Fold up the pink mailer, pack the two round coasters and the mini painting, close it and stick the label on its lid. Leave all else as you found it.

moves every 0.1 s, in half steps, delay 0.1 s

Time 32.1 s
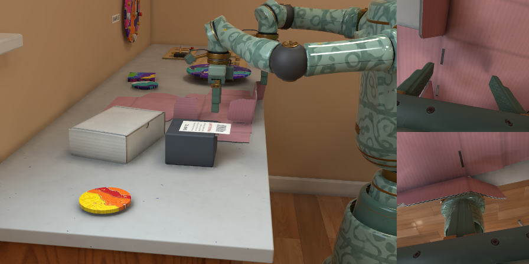C518 R552593644500600499509501600000e575544713 L514600608500600500509500600096e553553548

L511530518
L505522507
L501516501
L500516500
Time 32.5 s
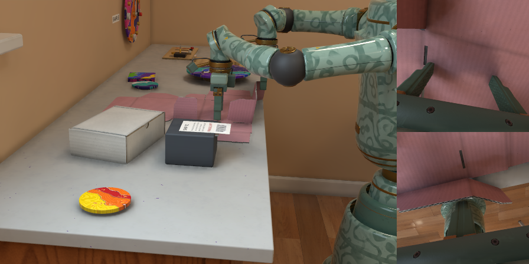C518 R553593644499600499509501600000e575544713 L515605612500600501509499600096e554556550

hold
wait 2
L501516499
R499500501
R497500503
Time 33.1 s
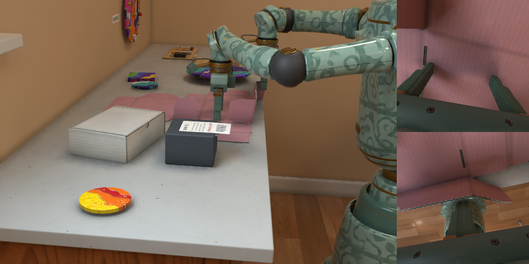C518 R553593644499600499509501600000e575545713 L515605612500600501509499600096e554556550

hold
hold
hold
R496526510501502499500 L500518500
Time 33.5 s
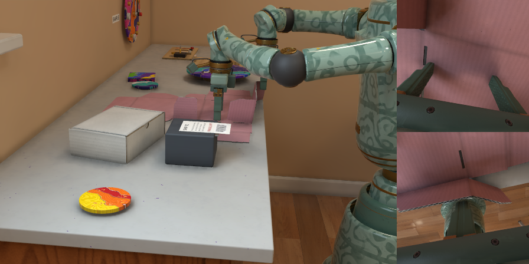C518 R553593644499600499509501600000e575545713 L515605612500600501509499600096e554556550

R494550524 L500520500
R497550548501502499500
R501532568
R496518571
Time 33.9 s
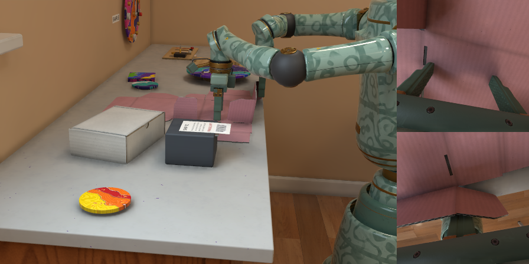C518 R553602653500600500510500599000e581551720 L515605612500600501509499600096e554556550

R484510563e532516539
R460506542
R439502521
R427500495
